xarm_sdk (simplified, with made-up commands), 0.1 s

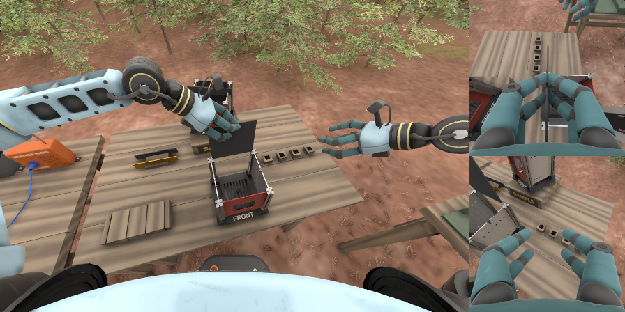R 445 -281 255, 54 54 -64, 71 -71 0, 46, tips 19 -31 131, 19 31 131, -19 31 131, -19 -30 131. L 444 11 296, 18 -69 -70, -97 -26 2, 0, tips 19 7 130, 19 -5 131, -19 -6 130, -19 6 130. Base. Camera 127 0 596, 60 1 -80, 1 -100 0
right.set_servo_cartesian([445.4, -280.8, 255.5, 179.9, -49.9, 45.1])
right.set_gripper_position(349)
right.move_thumb(18.6, -31.0, 130.7)
right.move_index(18.6, 31.0, 130.9)
right.move_middle(-18.6, 31.0, 130.7)
right.move_ring(-18.6, -30.3, 130.7)
left.set_servo_cartesian([444.2, 11.5, 295.9, 178.7, -45.5, -73.9])
left.set_gripper_position(0)
left.move_thumb(18.6, 6.5, 130.2)
left.move_index(18.6, -5.0, 130.8)
left.move_middle(-18.6, -5.7, 130.1)
left.move_ring(-18.6, 6.1, 130.3)
base.move(0.0, 0.0, 0.0)

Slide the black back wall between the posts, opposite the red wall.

right.set_servo_cartesian([445.2, -280.7, 255.6, 179.8, -49.9, 45.2])
right.set_gripper_position(352)
right.move_thumb(18.6, -32.0, 130.5)
right.move_index(18.6, 31.0, 130.5)
right.move_middle(-18.6, 30.6, 130.6)
right.move_ring(-18.6, -30.3, 130.5)
left.set_servo_cartesian([444.3, 11.8, 286.4, 178.7, -45.6, -73.9])
left.set_gripper_position(4)
left.move_thumb(18.2, -19.4, 113.6)
left.move_index(18.6, 34.0, 97.8)
left.move_middle(-18.6, 28.3, 104.1)
left.move_ring(-18.6, -28.0, 104.3)
